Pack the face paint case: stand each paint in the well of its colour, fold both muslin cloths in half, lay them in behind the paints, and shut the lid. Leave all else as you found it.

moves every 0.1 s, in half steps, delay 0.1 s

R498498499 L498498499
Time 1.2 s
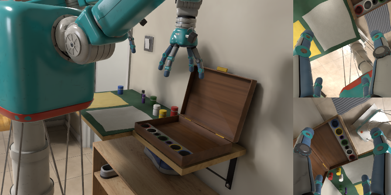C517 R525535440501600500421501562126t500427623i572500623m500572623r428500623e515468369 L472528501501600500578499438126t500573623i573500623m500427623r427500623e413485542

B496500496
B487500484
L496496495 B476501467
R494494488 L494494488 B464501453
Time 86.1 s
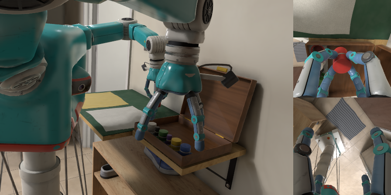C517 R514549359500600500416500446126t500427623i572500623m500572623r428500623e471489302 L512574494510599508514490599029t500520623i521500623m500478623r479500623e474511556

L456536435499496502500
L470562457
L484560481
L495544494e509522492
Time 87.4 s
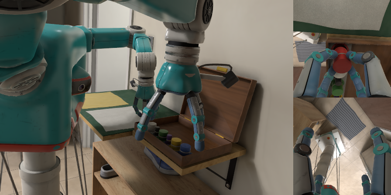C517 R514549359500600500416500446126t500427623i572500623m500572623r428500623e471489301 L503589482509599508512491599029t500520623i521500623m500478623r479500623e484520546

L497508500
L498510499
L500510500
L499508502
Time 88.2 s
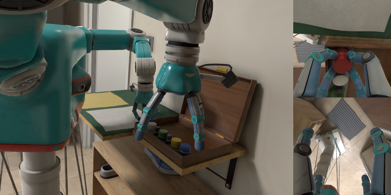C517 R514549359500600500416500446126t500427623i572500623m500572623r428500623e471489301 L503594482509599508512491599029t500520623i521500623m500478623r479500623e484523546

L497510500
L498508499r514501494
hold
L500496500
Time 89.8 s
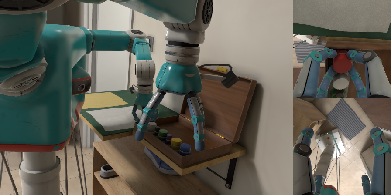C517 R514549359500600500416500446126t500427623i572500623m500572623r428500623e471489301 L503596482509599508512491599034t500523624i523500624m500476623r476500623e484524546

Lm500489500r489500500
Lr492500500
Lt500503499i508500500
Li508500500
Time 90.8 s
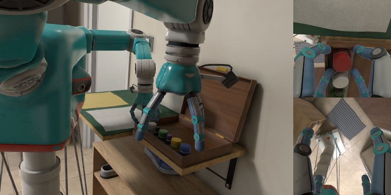C517 R514549359500600500416500446126t500427623i572500623m500572623r428500623e471489301 L503595482508599508512491599060t500537623i539500623m500463623r464500623e484524546

L495432506i498500500
L486422519i495500500
L472430537i494500500
L468448546
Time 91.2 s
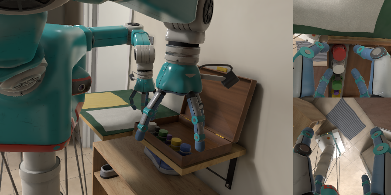C517 R514549359500600500416500446126t500427623i572500623m500572623r428500623e471489301 L501581485509599508512491599060t500537623i540500623m500463623r463500623e481516549

L474466538
L482482524
hold
L498496503
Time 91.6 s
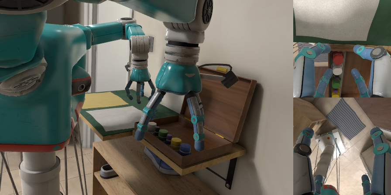C517 R514549359500600500416500446126t500427623i572500623m500572623r428500623e471489301 L496575492509599508512491599061t500537623i537500623m500463623r463500623e473511557

hold
hold
B498500502
B490500510
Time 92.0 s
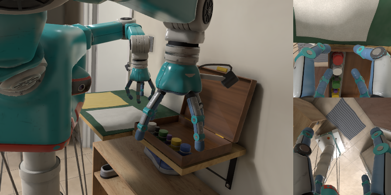C517 R514549359500600500416500446126t500427623i572500623m500572623r428500623e471489301 L496575492509599508512491599061t500537623i537500623m500463623r463500623e473511557

B479500523
B468499535
R492494501 B458500547
L494498501 B449500556
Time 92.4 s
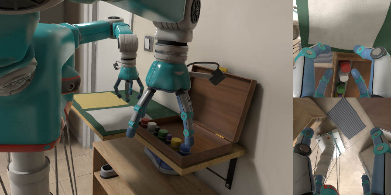C517 R507549363500600500420500440126t500427623i572500623m500572623r428500623e469489302 L481575495508599509505491599061t500537623i537500623m500463623r463500623e457511558

L497498500500498500500 B442500569
B438500577
R497498500 B436501583
L500498500 B435501589
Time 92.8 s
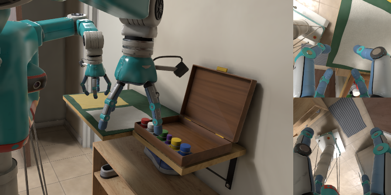C517 R492549370500600500429500429126t500427623i572500623m500572623r428500623e463489305 L446575497507599510490491599061t500537623i537500623m500463623r463500623e416511555

B438501590
B442502588
R503498500 B448502581
B457503573
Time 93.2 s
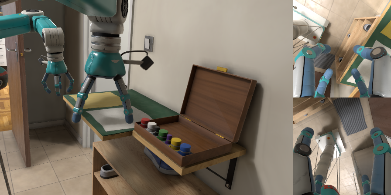C517 R476549379500600500443500418126t500427623i572500623m500572623r428500623e459488309 L409575495505599511473491596061t500537623i537500623m500463623r463500623e368511547

B467504561
B478505548
R503500500 B490505535
R503500500 L504500501 B503506525
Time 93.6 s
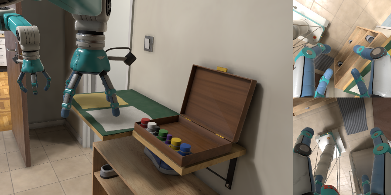C517 R468549385500600500452500412126t500427623i572500623m500572623r428500623e459489313 L389575493504599512462491592061t500537623i537500623m500463623r463500623e339511539

B516506521
B529505518
R503498502 L503498502500502500500 B541505514
B551505520
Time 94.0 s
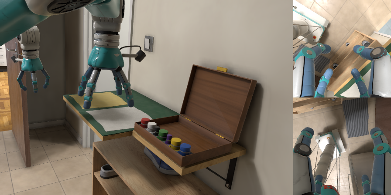C517 R476549402500600500461500408126t500427623i572500623m500572623r428500623e472489328 L387575502503599512454491588061t500537623i537500623m500463623r463500623e331511541

L503498502500500500500 B557505526
B562505531
R499498502 B564505532
B564506530
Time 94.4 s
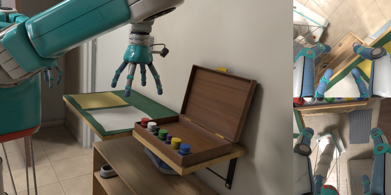C517 R495549434500600500473500404126t500427623i572500623m500572623r428500623e498489358 L394575522501599512443491582061t500537623i537500623m500463623r463500623e333511554

L498498499 B561507527
B555507519
R496496495 L498498496 B547508511
B538508503
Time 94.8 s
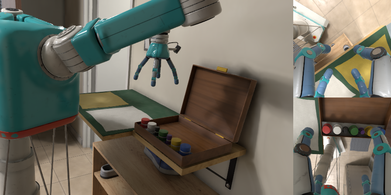C517 R510549469500600500486500401126t500427623i572500623m500572623r428500623e523489395 L397575543500599512433491573061t500537623i537500623m500463623r463500623e333511566

B526509495
B515510486
hold
hold
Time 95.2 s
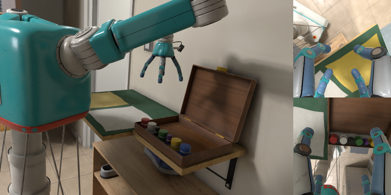C517 R514549478500600500488500401126t500427623i572500623m500572623r428500623e531489409 L401575550499599512432491572061t500537623i537500623m500463623r463500623e335511573

hold
hold
hold
hold
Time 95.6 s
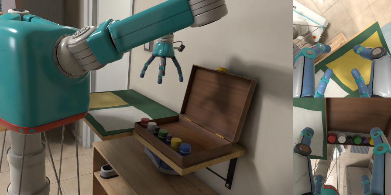C517 R514549477500600500486500401126t500427623i572500623m500572623r428500623e530489406 L402575550500599512433491573061t500537623i537500623m500463623r463500623e337511574

hold
hold
hold
Li501500500m500499500r499500500 B500500500
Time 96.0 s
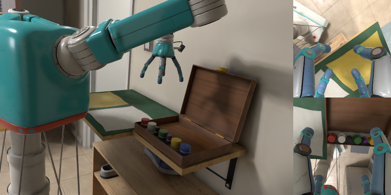C517 R514549476500600500486500401126t500427623i572500623m500572623r428500623e530489406 L402575550500599512433491573061t500537623i537500623m500463623r463500623e337511574

Lt500507502i510500501m500493502r490500501
Lt500518504i530500500m500480503r470500501
Lt500529502i545500494m500470501r455500494
R502500504 Lt500527499i544500489m500471498r456500489
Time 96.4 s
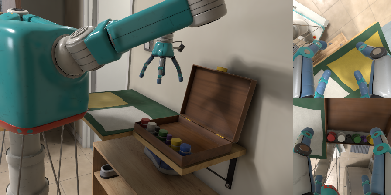C517 R513549475500600500486500401126t500427623i572500623m500572623r428500623e530489406 L401575549500599512433491573083t500548626i553500625m500452626r447500626e337511574

L498498499t500519497m500480497r466500484
R497496498 Li515500491r483500490
Li510500493r490500492
Li508500494r494500496
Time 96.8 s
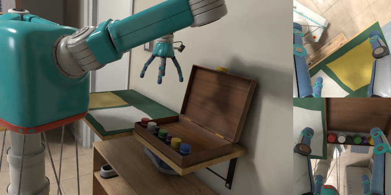C517 R514549476500600500486500401126t500427623i572500623m500572623r428500623e530489406 L402575550500599512433491573126t500572624i590500614m500428624r408500612e337511574

Ri501500500r499500500 Lt500501499
Ri506500498r494500498
Ri512500494r488500494
Ri518500489r482500489
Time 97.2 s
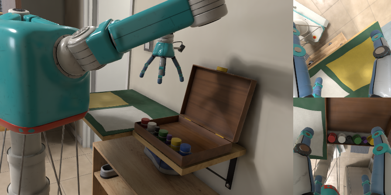C517 R514549476500600500486500401126t500427623i576500622m500572623r424500622e530489406 L402575550500599512433491573126t500573623i595500609m500427623r404500608e338511574

Ri517500489r483500489
Ri513500490r487500490
Ri508500494r492500494
R500498497
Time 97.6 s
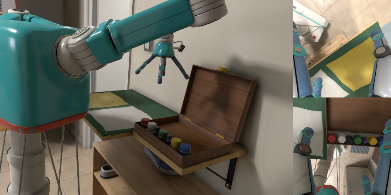C517 R514549477500600500486500401126t500427623i593500611m500572623r407500611e530489407 L402575550500599512433491573126t500573623i595500610m500427623r404500608e337511574

R500498497
R498498499t500506500m500494500 L502498501500502500500t500493500m500506500
R492502507500504500500t500512500m500488500 L502498507500508500500t500487500m500512500
R485508516500508500500t500512500 L504500515499514502500t500488500
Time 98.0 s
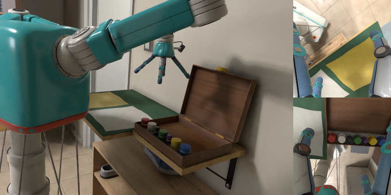C517 R514549477500600500486500401126t500430624i596500608m500569624r404500608e530489406 L402575550500599512434491574126t500569623i595500610m500430624r404500608e337511574

R475512526500512500500t500510499m500490499 L506504525499522502500t500490500m500510499
R467518538500514500500t500507500m500490500 L509506532499530502500t500493500m500510499
R460524547500518500500t500505500m500489500 L510506537499536502500t500495500m500511500
R456526552501522498500t500505500m500488500 L511506538497538500500t500495500m500512500
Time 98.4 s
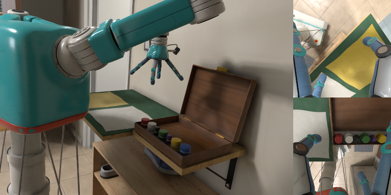C517 R508553483500600500477500403099t500443623i596500609m500556623r404500609e530487415 L404576556501599511449491585099t500556623i595500610m500444623r404500608e336512574

R455526554501522498500t500506500m500489500e490486580 L511506538497538500500t500495500m500512500
R454528555500522500500t500507500m500490500e485488584 L511506538499536502500t500493500m500511500
R454528555500522500500t500508500m500495500e483494580 L511506538498536503500t500492500m500505500
R455528554502522501500t500508500m500496500e480498577 L511506538498538503500t500492500m500504500
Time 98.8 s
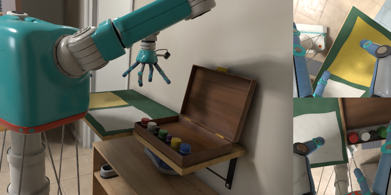C517 R498559496500600499461499408080t500450623i596500609m500544623r404500609e528484432 L406578565502600509475492596080t500550623i595500610m500457623r404500608e335514574

R455526554502522501500t500508500 L511504538499538502500t500492500
R453526553501522498500t500501500i499500501m500489499r501500501 L511504536499538502500t500499500i501500499m500511499r501500501
R452528554501522498500t500499500i500500499m500499500r500500499 L512506537499538502500t500501500m500501500r499500500
R454528555502522501500t500502500i500500499r500500499 L511506538499536502500t500498500i502500498
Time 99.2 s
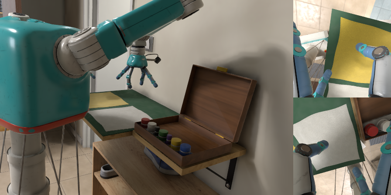C517 R488566508500600499446500416067t500457623i596500609m500538623r404500609e523484449 L409580573502600507503493600067t500543623i595500610m500462623r404500609e336516575

R454528555502524501500t500503500i501500499r499500499 L511506538499536502500t500497500
R454526555501524498500 L511506538499538502500
R452526554501522498500i500500501r500500501 L511506538499538502500
R452528554502522501500i499500501r501500501 L511504538499538502500
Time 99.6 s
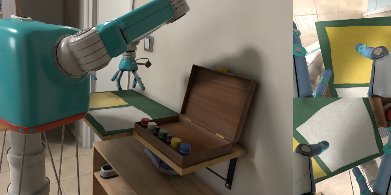C517 R478572520500600499432499427068t500459623i597500608m500540623r403500608e516487465 L412582582503600505531495595068t500541623i595500610m500460623r404500609e339518575

R455528554502522501500 L512504537498538503500
R455526554501522498500 L512506537498538503500
R455526554501520498500i502500498r498500498 L510506537499536502500
R452528554502522501500e449528549 L508506539499536502500
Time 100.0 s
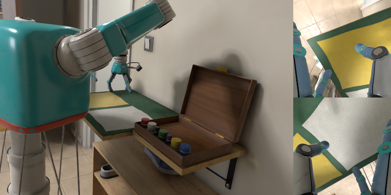C517 R468579533500600499420499440068t500459623i594500611m500540623r406500611e506493478 L415584591502600502556497582068t500541623i595500610m500460623r405500609e343520576

R453530553502522501500e445530547 L512506537499538502500
R457532550501518498500 L514508535499538502500
R461540548501516498500 L512512534499538502500
R465544544502512501500 L516522529499536502500
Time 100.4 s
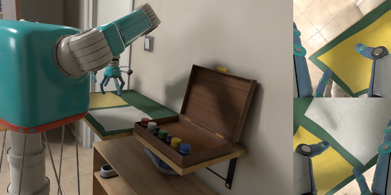C517 R458586544499600499412499452068t500459623i595500610m500540623r405500610e494500489 L418586599501600501577499564068t500541623i595500610m500460623r405500609e348523576

R474544535502508501500 L521538518499534502500
R481538526 L522548507499528502500
R488528516 L516542495500516500500
R491518508 L511530488500506500500
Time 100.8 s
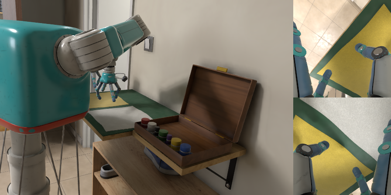C517 R453596552499600499410499457068t500459623i595500610m500540623r405500610e486511495 L422595603499600499590501544068t500541623i595500610m500460623r405500609e356528575

L504514491
R498500499
hold
hold
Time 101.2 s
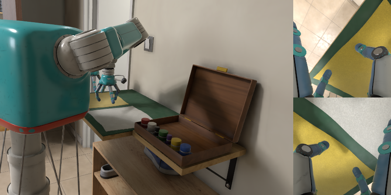C517 R453598553499600500410499457068t500459623i595500610m500540623r405500610e484513496 L423598601499600499590501543068t500541623i595500610m500460623r405500609e357531575

R492508501500502500500 L502508494
R486520502 L506522489
R486528502500502500500 L506528489
R490526503 L505526494
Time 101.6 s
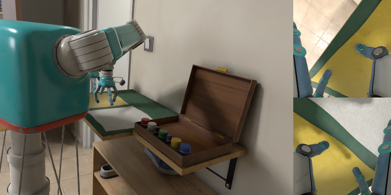C517 R451601553499600499409499458068t500459623i595500610m500540623r405500610e483515497 L424602600499600499590501543068t500541623i595500610m500460623r405500609e358532575

R494516501 L502514497
hold
hold
hold
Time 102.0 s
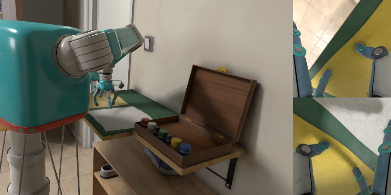C517 R450605554499600500409499458068t500459623i595500610m500540623r405500610e481519497 L425605600499600499590501543068t500541623i595500610m500460623r405500609e359534574

R498498499 L498498499
R498502499 L498502499
R500506497 L498506499
R500506497 L500508497
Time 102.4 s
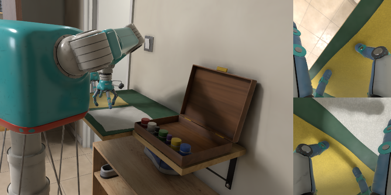C517 R450605554499600500409499458068t500459623i595500610m500540623r405500610e481519497 L425605600499600499590501543068t500541623i595500610m500460623r405500609e359534574

R500508497 L498508496
L498508496
hold
hold
Rt500508500i501500499m500492501r499500499 L500510497t500492500i502500498m500508500r499500499
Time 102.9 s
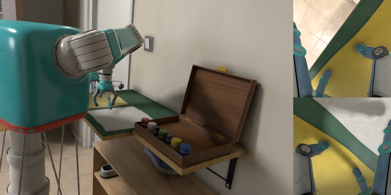C517 R450605554498600500409499458068t500459623i595500610m500540623r405500610e481519497 L425605600500600500590500544068t500541623i595500610m500460623r405500609e359535574

R500510497t500512500m500488500 Lt500488500m500512500
L498512496
R501512498t500508498m500488498 L497514498t500492498i501500499m500512498r499500499
R501514498t500522492i499500500m500467488r501500500 L497516498t500476491i499500501m500533487r501500501
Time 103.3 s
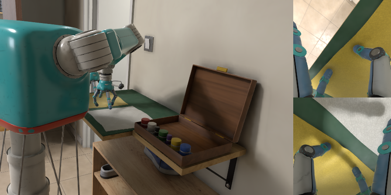C517 R450605554498600500409499458062t500464624i594500610m500539624r406500610e481519497 L425605600500600500590500544060t500536624i594500610m500463624r405500610e359535574

R501516498t500534483i497500502m500451473r503500502 L497518498t500465482i497500503m500548472r504500503
Rt500533481i495500504m500451468r505500504 Lt500464480i495500504m500545469r506500505
Rt500524486i496500503m500469479r504500503 Lt500475486i494500505m500527481r506500505
Rt500514494i497500502m500484493r503500502 Lt500485494i494500504m500516493r505500504
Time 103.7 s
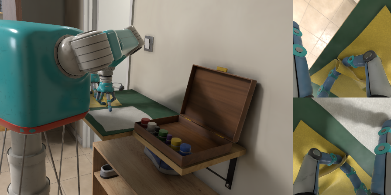C517 R450608554498600500409498458000t500490612i589500615m500503608r411500615e481521497 L425608600500600499590501543000t500510613i591500613m500497608r409500613e360536574

Ri497500502r503500502 Lt500484493i495500503r505500503
Rt500518490m500481488 Lt500482489m500519487r504500503
R498502499t500521486m500478484r501500500 Lt500479486m500522483
Rt500519490m500482489 Lt500481489i502500499m500519488r504500502
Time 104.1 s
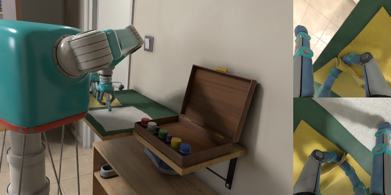C517 R450607554499600500409499458000t500490617i584500618m500502612r416500618e481520497 L425607600500600500590500543000t500510618i582500619m500498612r414500617e360535574

Rt500517491i501500499m500485492 Lt500483491m500515492r502500501
Rt500516492m500486493 Lt500484492m500514494
Rt500515493i502500499m500487494 Lt500485492m500513494r503500501
Rt500514493m500488495 Lt500485493m500512495
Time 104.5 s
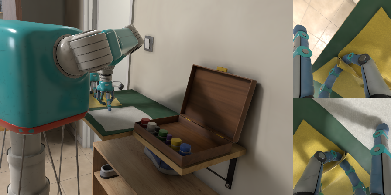C517 R450606554499600500409499458000t500490620i581500620m500502615r419500620e481520497 L425606600500600500590500544000t500510620i584500618m500498615r417500618e359535574

Rt500514493m500488495 Lt500486493m500511495r504500502
Rt500513493m500489495 Lt500487493m500510495r505500502
Rt500513493m500489495 Lm500511495r505500502
Lm500511495
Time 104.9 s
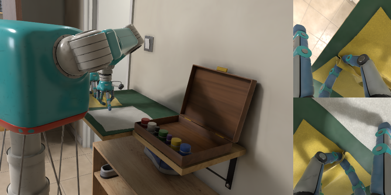C517 R450606554499600500409499458000t500491621i584500618m500503617r419500620e481519497 L425606600500600500590500544000t500509621i584500618m500497617r422500621e359535574

Rt500512494m500489495 Lt500488494m500510495
hold
R500510500 L498510499t500489494
R500500500m500489494 L497500498
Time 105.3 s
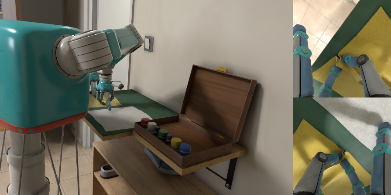C517 R450606554499600500409499458000t500491622i584500618m500503618r419500620e481519497 L425606600500600500590500544000t500509622i584500618m500496618r424500621e359535574

R500488500t500511493 L498488499
R501474498 L499474502
R500464497 L498464499
R498466496 L498464496
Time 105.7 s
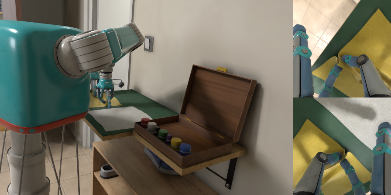C517 R450602554499600500409499458000t500491622i584500618m500503618r419500620e481518497 L425603600499600499590501543000t500509622i584500618m500497618r425500622e359534575

R498472499 L500472497
R498484499 L500486500
R498494499 L500494500
Rm500490494
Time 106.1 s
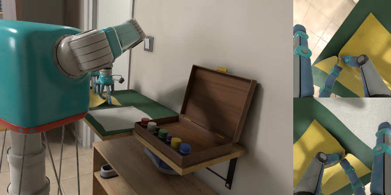C517 R450598554499600500409499458000t500491622i584500618m500503618r419500620e482514497 L424598600499600499590501543000t500509622i584500618m500497618r425500622e358531575

hold
hold
R500482500 L498480499
R500464500 L498460499
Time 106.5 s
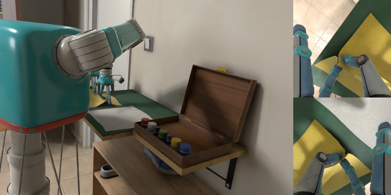C517 R450598554499600500409499458000t500491622i584500618m500503618r419500620e482514497 L425598600499600499590501543000t500509622i584500618m500497618r425500622e358531575

R500444497 L500440497
R498434496500502500500 L500430497
R500428497 L500424497
R502426494500498500500 L500424493500498500500
